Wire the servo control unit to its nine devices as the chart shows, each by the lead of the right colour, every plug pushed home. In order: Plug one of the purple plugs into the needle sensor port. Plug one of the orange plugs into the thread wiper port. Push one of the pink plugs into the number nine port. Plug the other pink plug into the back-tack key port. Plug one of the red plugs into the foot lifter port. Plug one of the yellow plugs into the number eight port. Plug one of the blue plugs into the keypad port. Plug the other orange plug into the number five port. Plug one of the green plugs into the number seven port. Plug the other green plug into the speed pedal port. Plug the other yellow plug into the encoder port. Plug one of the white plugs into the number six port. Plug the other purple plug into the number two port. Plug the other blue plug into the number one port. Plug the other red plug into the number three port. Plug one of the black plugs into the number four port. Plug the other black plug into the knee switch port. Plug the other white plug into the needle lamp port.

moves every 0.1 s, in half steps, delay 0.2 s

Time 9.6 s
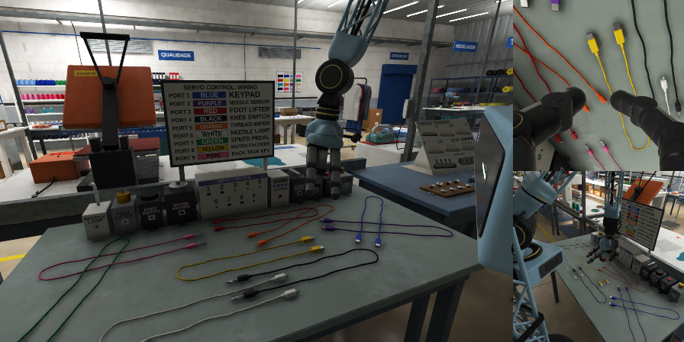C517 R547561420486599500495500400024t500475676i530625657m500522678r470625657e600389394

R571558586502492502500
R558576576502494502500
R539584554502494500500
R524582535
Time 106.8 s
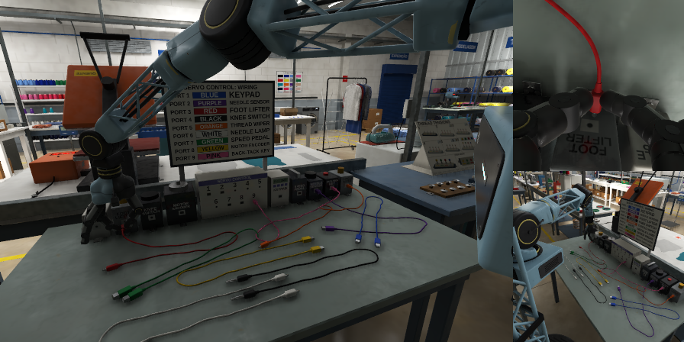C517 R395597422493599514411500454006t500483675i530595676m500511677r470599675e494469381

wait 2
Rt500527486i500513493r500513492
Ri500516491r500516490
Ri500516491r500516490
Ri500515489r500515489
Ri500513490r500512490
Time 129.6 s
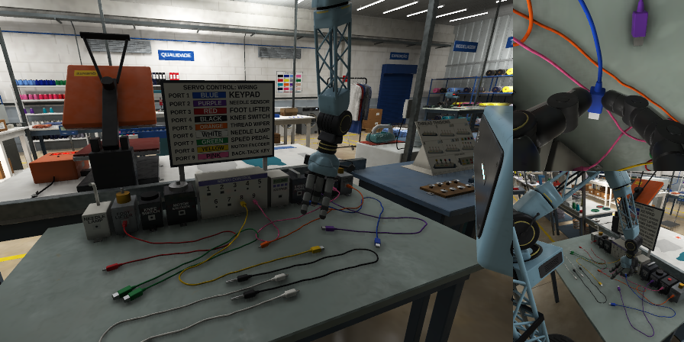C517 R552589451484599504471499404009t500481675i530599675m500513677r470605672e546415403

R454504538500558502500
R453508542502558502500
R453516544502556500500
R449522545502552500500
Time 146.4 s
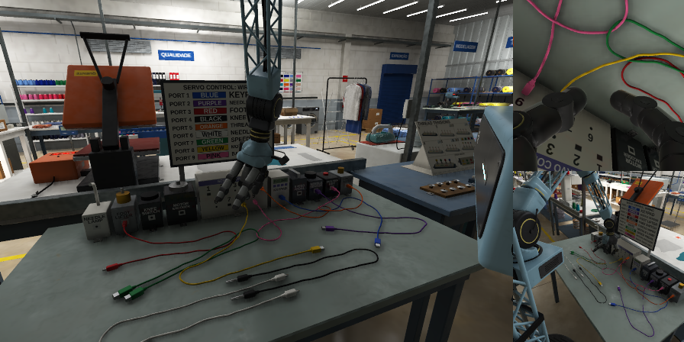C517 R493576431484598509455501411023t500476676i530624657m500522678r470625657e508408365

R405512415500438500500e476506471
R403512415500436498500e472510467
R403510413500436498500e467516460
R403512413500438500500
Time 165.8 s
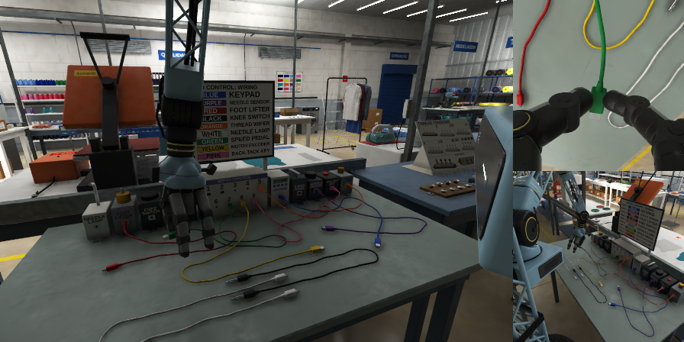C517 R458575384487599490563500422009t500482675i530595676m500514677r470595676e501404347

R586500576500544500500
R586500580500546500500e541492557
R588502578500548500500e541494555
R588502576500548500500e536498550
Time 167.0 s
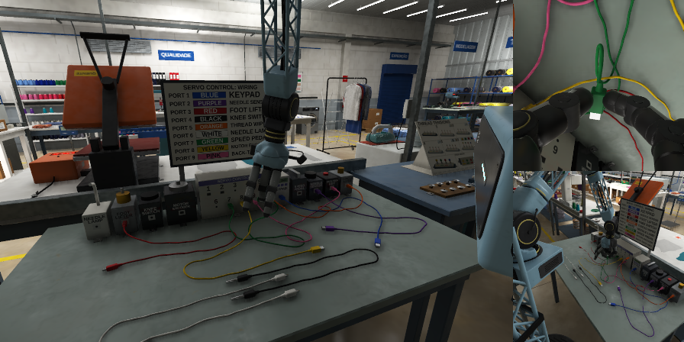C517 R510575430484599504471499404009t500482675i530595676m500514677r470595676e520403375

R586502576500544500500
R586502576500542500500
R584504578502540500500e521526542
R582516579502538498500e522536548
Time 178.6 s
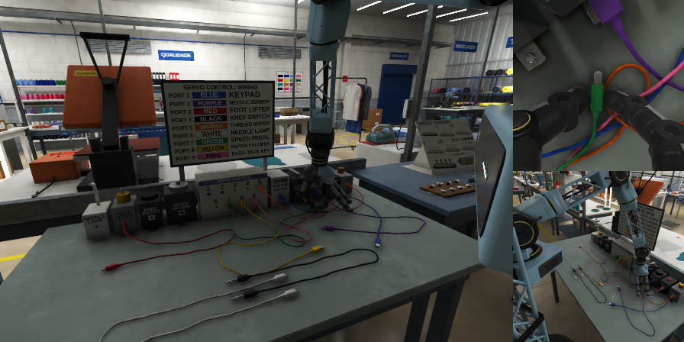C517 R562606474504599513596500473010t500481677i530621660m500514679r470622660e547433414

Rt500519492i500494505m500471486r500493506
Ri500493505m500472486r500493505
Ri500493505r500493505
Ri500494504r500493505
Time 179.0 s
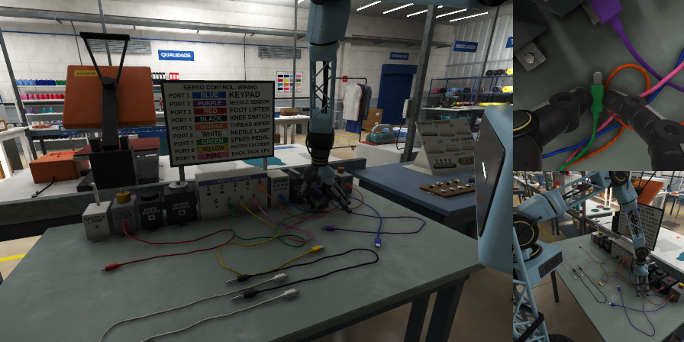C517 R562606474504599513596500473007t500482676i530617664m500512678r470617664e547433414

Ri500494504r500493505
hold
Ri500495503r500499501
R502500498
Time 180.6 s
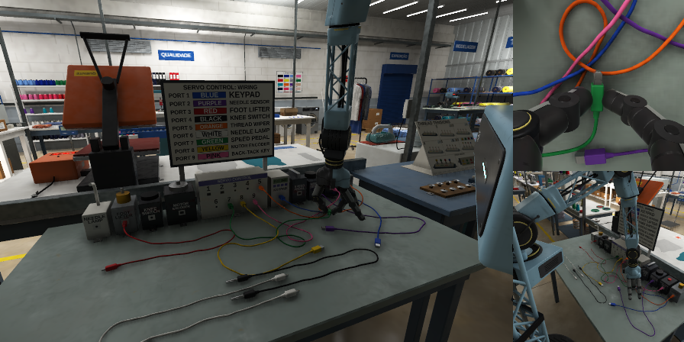C517 R571602454504599513596499472007t500482676i530594676m500513679r470606671e563422414

R501518496
hold
hold
Rt500508497m500488495
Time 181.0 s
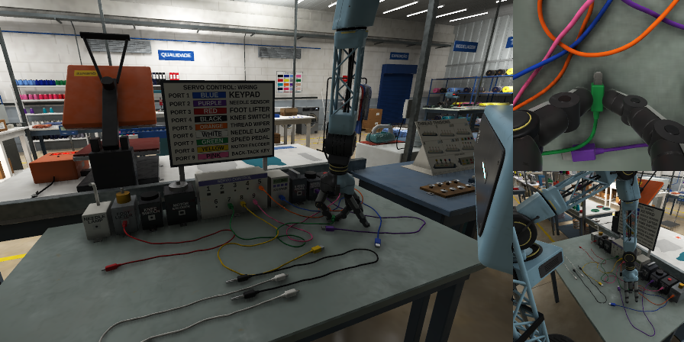C517 R572606451504599513596499473007t500482676i530594676m500513679r470606671e565424416

Rt500503499m500496498r500501500
Rt500499500m500501500
hold
Rt500499500r500500501
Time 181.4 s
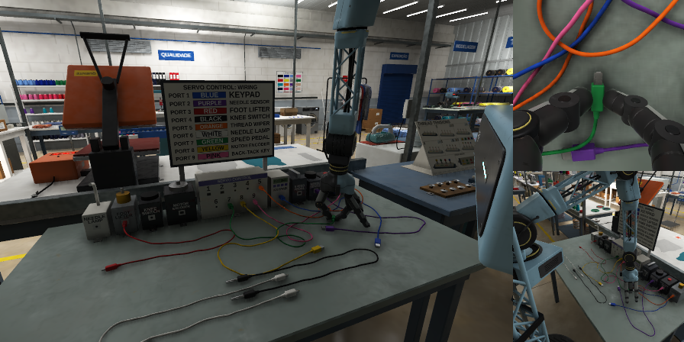C517 R572606451504599513596499472008t500482676i530594676m500514679r470606672e565424416

Rt500498500m500501500r500498502
Rt500496500m500503500r500499501
R500502500t500492500i500510495m500509500r500507495
Rt500490500i500517491m500511499r500513491
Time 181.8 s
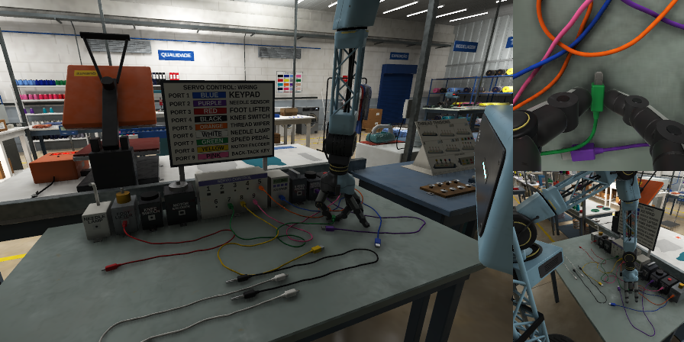C517 R572606451504599513596499473011t500481676i530594676m500515679r470604673e565424416

Rt500490500i500517491m500510499r500510493
Rt500492501i500516489m500506500r500514489
Rt500494501i500514490m500500501
Ri500511491m500497501r500509493
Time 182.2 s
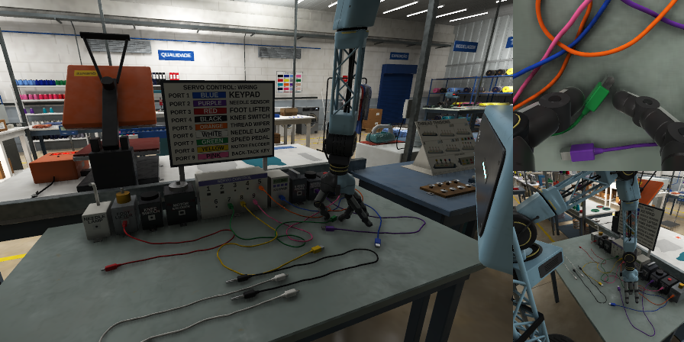C517 R572606451504599513596499472029t500473675i530611668m500525678r470614666e565424416

Rt500497501i500507494r500505496
Rt500502500r500504496
Rt500504500
Rt500505500
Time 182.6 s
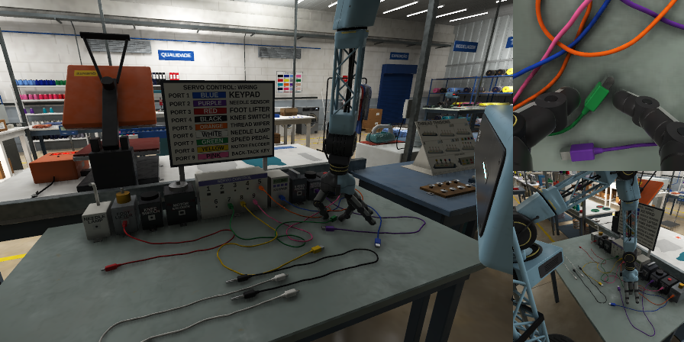C517 R572606451504599513596499473031t500470676i530620661m500524679r470623659e565424416

Rt500501500m500497499
Rt500507498i500503497m500487496r500497503
Rt500512496i500499501m500480492r500493506
Ri500495504m500484494r500493506
Rt500499501i500505496m500510503r500503497
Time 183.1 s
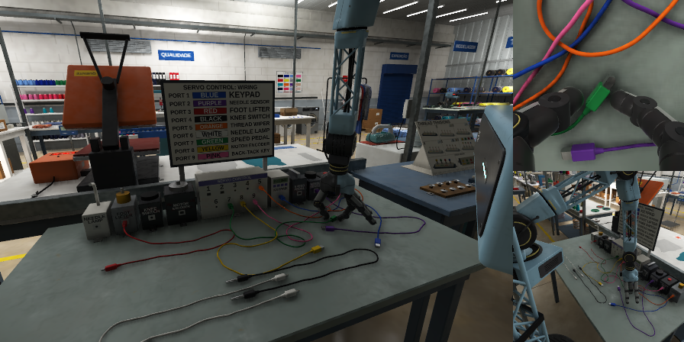C517 R572606451504599513596499473018t500475675i530619662m500516676r470623658e565424416

Rt500496503m500515505
Rt500495503i500507494m500516505
Ri500504496m500506501
Rm500501500
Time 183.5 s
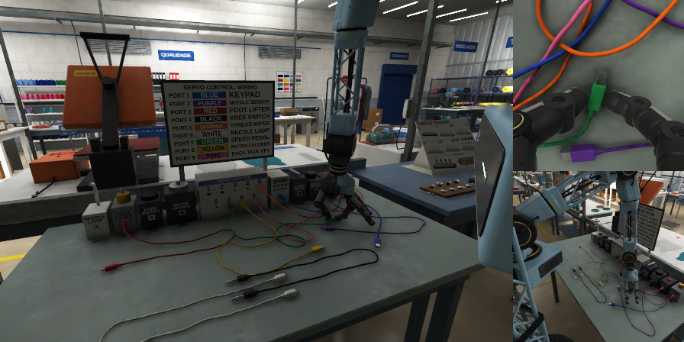C517 R572606451504599513596499472018t500478675i530620661m500519677r470622659e565424416

Rt500497501i500503497m500499500
R500500500i500503497m500498500
R500490500500502500500
R498478500500506500500
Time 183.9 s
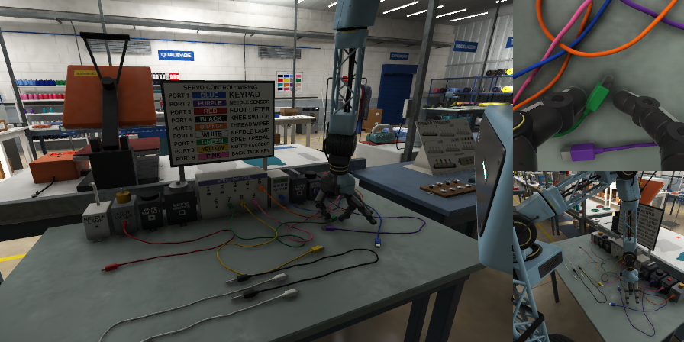C517 R572606451504599513596499472025t500476676i530621660m500524678r470625657e566424416

R498478500500520500500t500500499i500503497
R500488498498536502500t500501499
R498498500496552502500
R500498500494560503500i500503497
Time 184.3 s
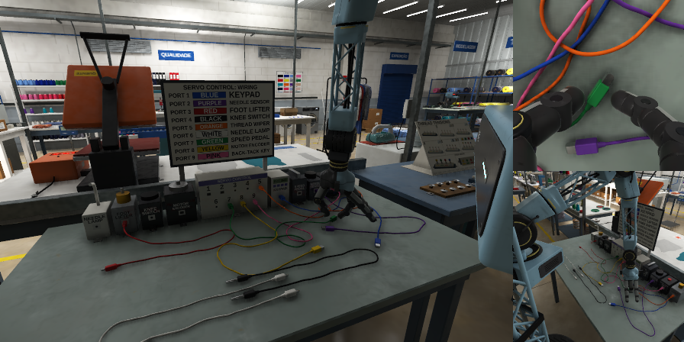C517 R572602451505599512593500463026t500474676i530620661m500523678r470625657e561421413

R496496500494564503500
R498496500497566504500i500503497e431518480
R500496502497566504500i500506495e446518485
R502498500497566504500
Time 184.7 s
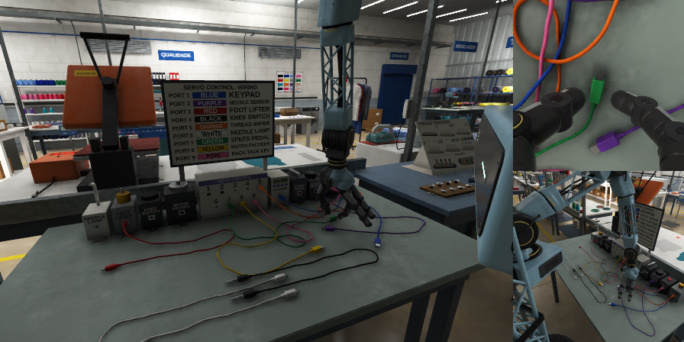C517 R572602451506600507573500431025t500475676i530619662m500523678r470625657e549423410

R498496500497566504500i500505496
R498496500497566504500i500503497
R502498500499566506500
R502498500501566506500
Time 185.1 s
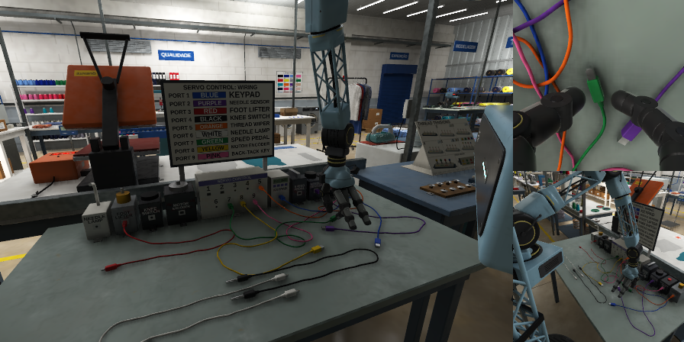C517 R571601451505600501526500403025t500475676i530623658m500523678r470625657e537428406

R502496500501566506500
R500496500501566506500e496504499
R500498498501566506500
R502498500501566506500
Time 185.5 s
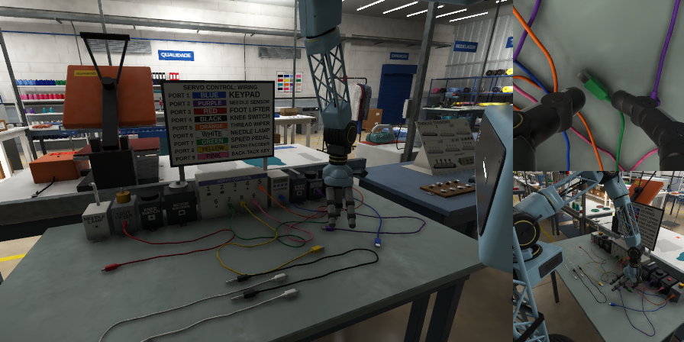C517 R571600451501600500483500401025t500475676i530624657m500523678r470625657e534430406

R500498498503564506500
R498498498505564505500
R500496500504566503500
R500496500502566504500
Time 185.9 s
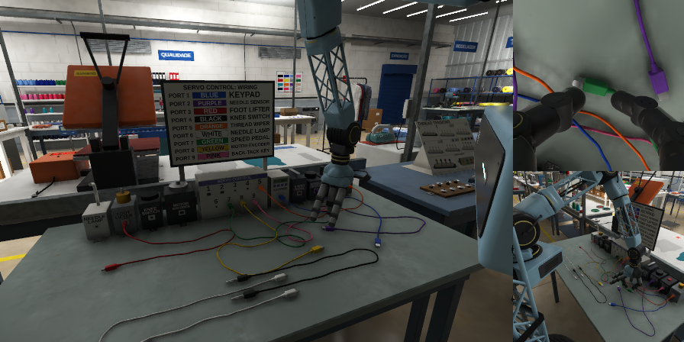C517 R571600451497600502439500420025t500475676i530625657m500523678r470625657e534430405

R498498498504566503500
R500498498504566503500e500492496
R500496498506566501500
R500496500506566501500
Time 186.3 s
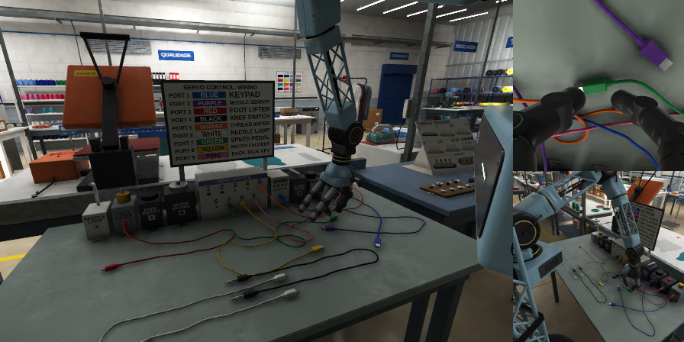C517 R571599451497600506409500458025t500475676i530625657m500523678r470625657e532430404

R496496499504564501500
R498496498504564500500
R498496500506564499500
R496496500506564497500
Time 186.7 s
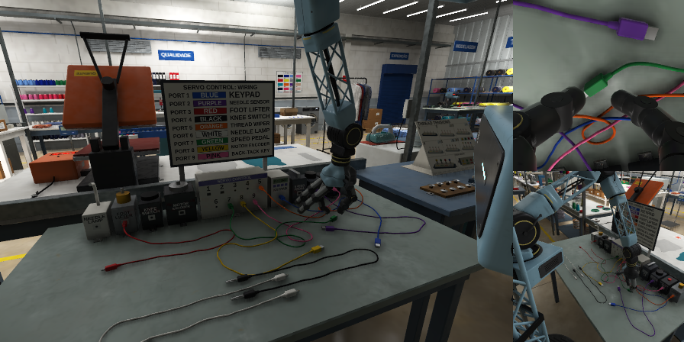C517 R571598451500599511400500505025t500475676i530625657m500523678r470625657e531428403

R498496498504556498500
R498496498502546498500
R494494497502530500500
R490492497502516500500
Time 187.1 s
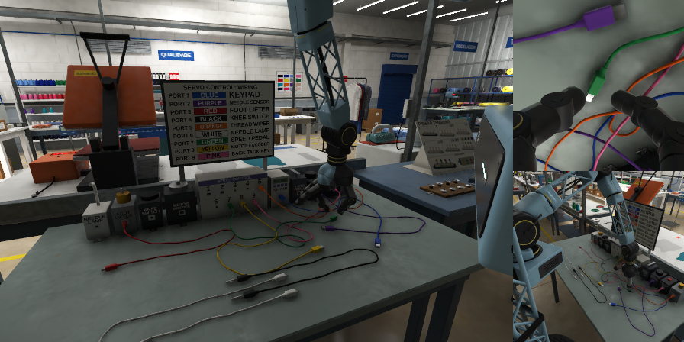C517 R571598451507599513412500548025t500475676i530625657m500523678r470625657e526428399

R494494497
hold
hold
hold
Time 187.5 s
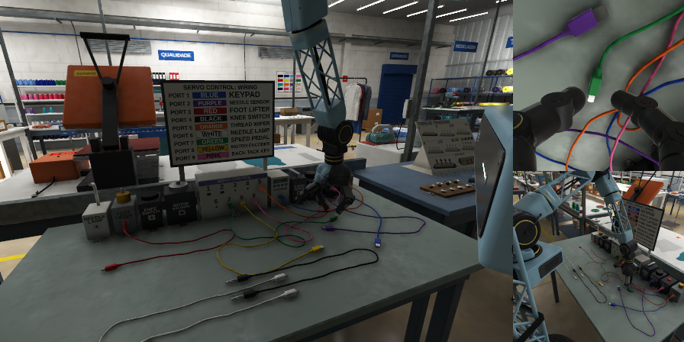C517 R569596450509599513421499561025t500475676i530625657m500523678r470625657e523428397

R502500502500502500500
R504500503498506500500
R506500503498508500500
R506500503498506500500
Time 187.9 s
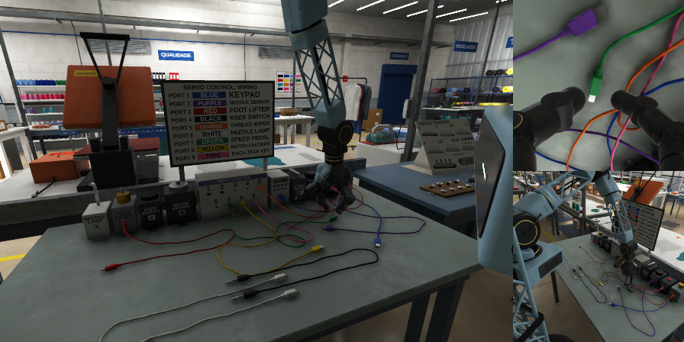C517 R570596450510599513421499562025t500475676i530625657m500523678r470625657e523428397

hold
hold
hold
R500500500502502500500
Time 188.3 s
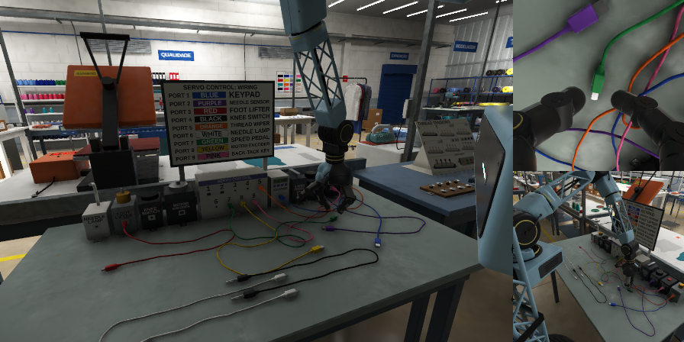C517 R571596451510599511423500564025t500475676i530625657m500523678r470625657e522429397

R500500500502504500500
hold
R498500500500502498500
hold
R500500498500500500500
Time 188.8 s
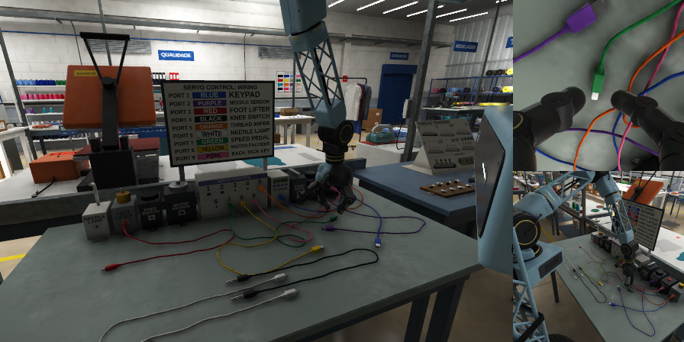C517 R571597451510599512425500566025t500475676i530625657m500523678r470625657e522430397

hold
hold
R500498500500498500500
R500498500500496500500
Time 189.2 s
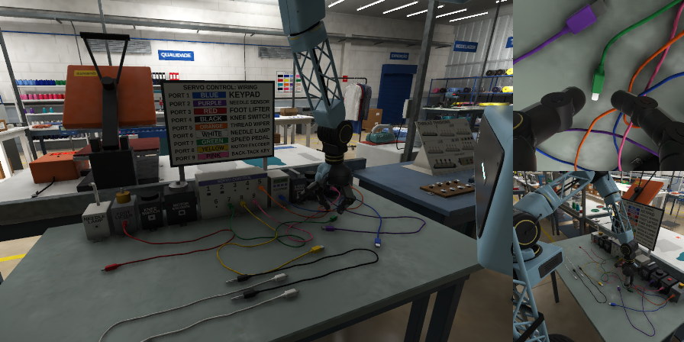C517 R571597451511599512425500566025t500475676i530625657m500523678r470625657e522430397

hold
hold
hold
R498500500
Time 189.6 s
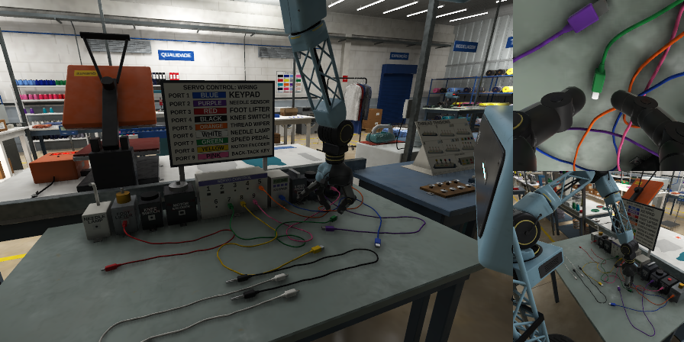C517 R571596451510599512424500565025t500475676i530625657m500523678r470625657e522429397

hold
R498502500
hold
R500500500
hold
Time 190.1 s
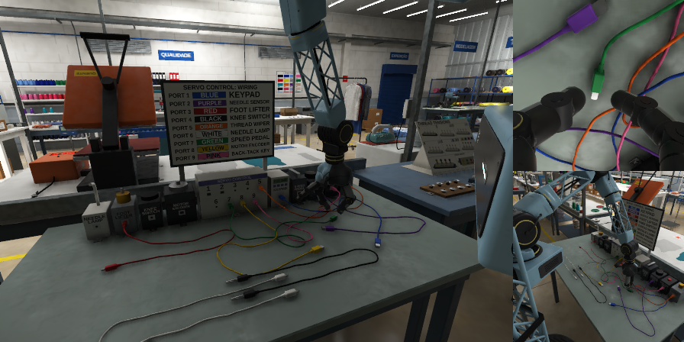C517 R571596451510599512424500565025t500475676i530625657m500523678r470625657e522429397

hold
R500498500498498500500
hold
hold
R502500500
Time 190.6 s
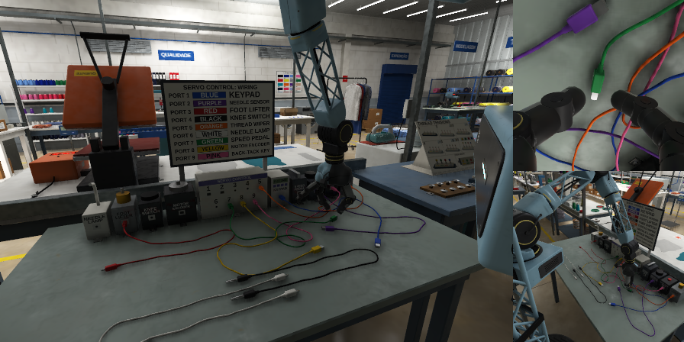C517 R571596451510599511423500564025t500475676i530625657m500523678r470625657e522430397

hold
hold
R500508500t500502500m500497500
R500518500t500505500m500494500
R502522498502502502500
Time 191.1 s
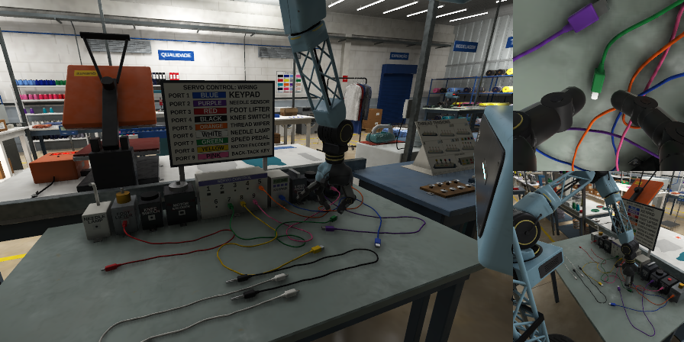C517 R571596451510599511423500564025t500475676i530625657m500523678r470625657e522430397

R505520495t500505500m500494500
R509512491t500505500m500494500
R509506489t500505500m500494500
R505502491t500505500m500494499
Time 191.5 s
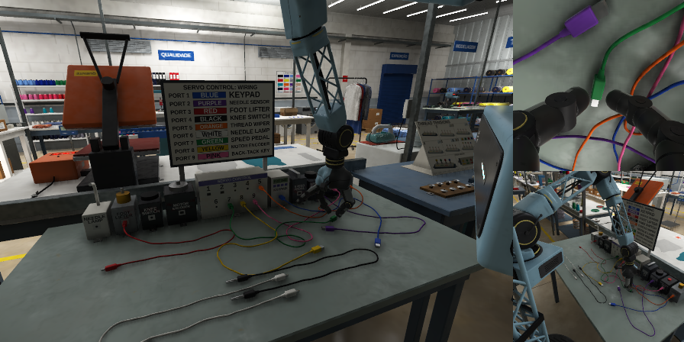C517 R571600451510599512424499565015t500479676i530625657m500517679r470625657e524432399

Rt500505500m500494499
R502500500500502500500t500505500m500495500
Rt500505500
Rt500505500m500498500
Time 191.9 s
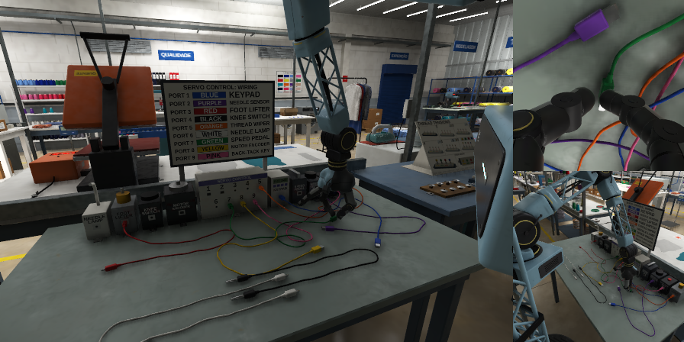C517 R572601449509599512424499565002t500485676i530625657m500510678r470625657e525431400

Rt500503499i500499501m500495498r500499502
R500502502t500504498i500493506m500493497r500495505
R500506502r500493506
R498508502i500492506
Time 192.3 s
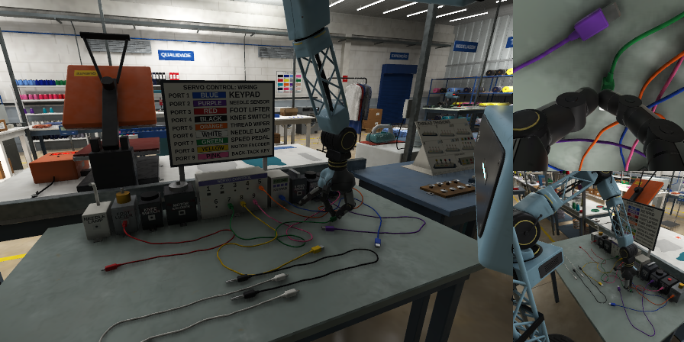C517 R573601449510599512424499565000t500488676i530623658m500508678r470624658e525432400

R496506502i500493505r500496503
R497506504i500494504r500495503
R495504505t500505498i500494504m500494498r500494504
R495502505500498498500i500494504r500493505
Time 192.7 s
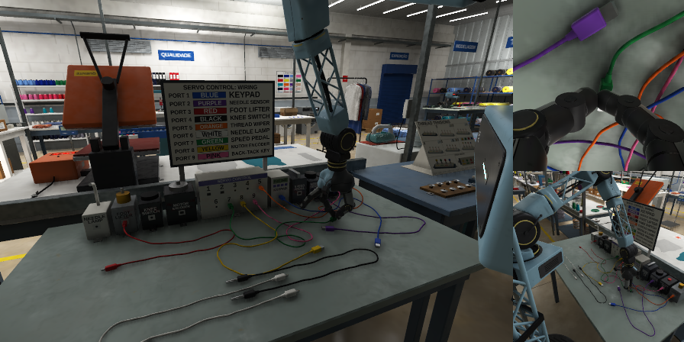C517 R572602450510599512424499565000t500487676i530614665m500506677r470616664e525433400

R495504505i500494504m500494498r500493505
R495502505r500494504
R495502505i500497502
R493502505r500497501
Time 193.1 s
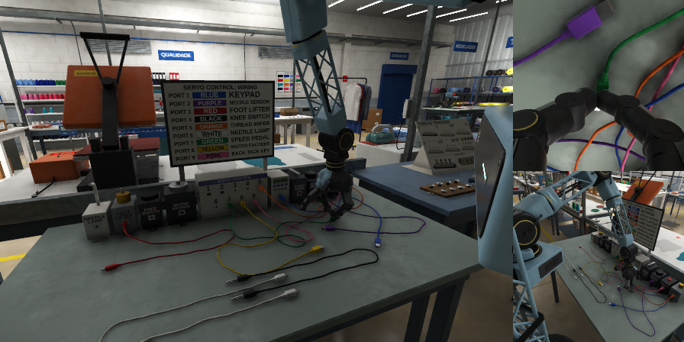C517 R571602450510599512424500565000t500487676i530608669m500506677r470608669e523433400

R493502505
R493504505i500499501
R495504505
R495502505
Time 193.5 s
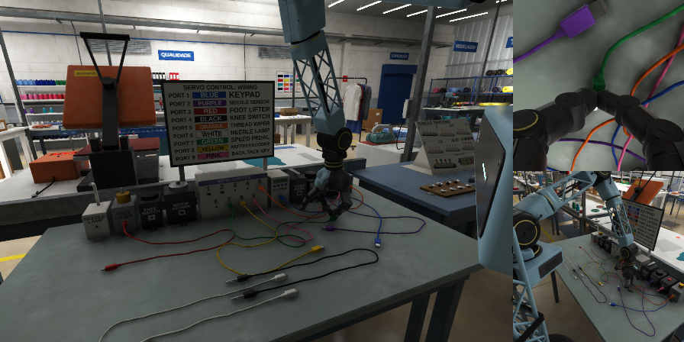C517 R570602451510599512424500565000t500487676i530606671m500506677r470605671e523433399

R495502505
R495502505
R494502503
hold
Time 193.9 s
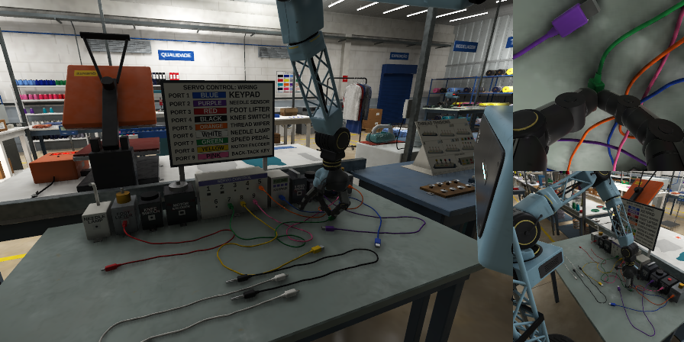C517 R569602453510599512424500565000t500488676i530605671m500507678r470605671e521434399

hold
hold
hold
R502504500t500504499i500502499m500495498r500502499
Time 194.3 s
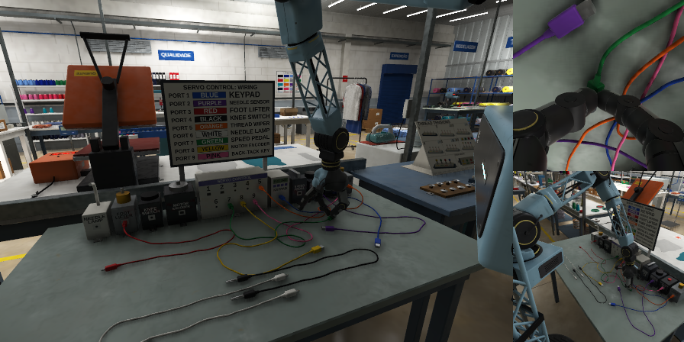C517 R569602453510599512424500565000t500488676i530605671m500507678r470605671e521435399

R502508500t500499499i500509494m500502499r500508495
R502510500t500494500i500514490m500509500r500516489
R502510498t500491500i500514490m500512500r500517488
R502512498t500491501i500512490m500510501r500512491
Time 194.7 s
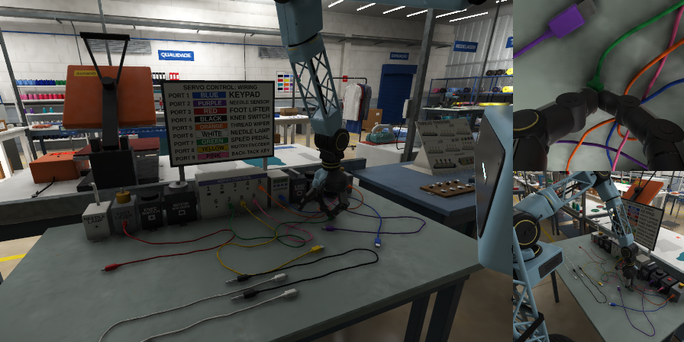C517 R569603453510599512424500565000t500487675i530613667m500509677r470613666e521435399

R502510498t500493501
R500510498498500500500t500495500
R500508500t500498500
R500504500t500501500
